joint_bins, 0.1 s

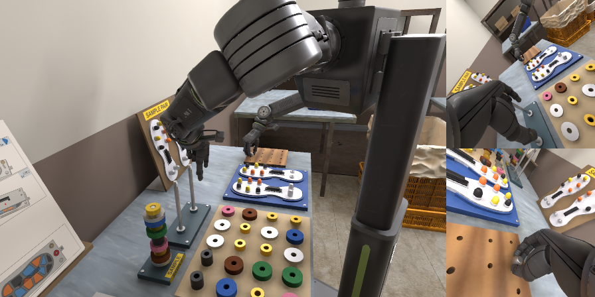R joints 36 41 -65 70 95 -45 -70, 481 -195 27, 0 -1 -100, 26 97 -1, 12, tips 13 27 104, 20 52 105, 6 52 105, -9 34 53, -17 33 47. L joints 72 113 -105 133 108 -36 -59, 264 341 238, 0 0 -100, -54 84 0, 38, tips 13 -5 104, 12 -73 105, 5 -36 63, -9 -33 55, -18 -33 50. Torso joints 875. Base. Camera -195 779 572, 61 -69 -40, -76 -65 -3

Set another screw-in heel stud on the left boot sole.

129 134 128 141 127 124 131 1 128 128 128 128 128 128 128 128 128 128 128 127 128 128 128 128 128 128 128 128 128 128 119 128 128 128 128 128 128 128 128 128 128 128 128 128 128 128 128 128 128 128
